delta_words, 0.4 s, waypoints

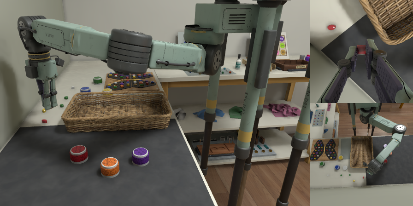R -364 326 748, -1 100 0, 87 0 -49, 14. Base. Camera 437, 0 40 92, 100 0 0

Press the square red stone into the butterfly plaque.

R right 75 up 4 away 132 cw 14 close 14 B500500500
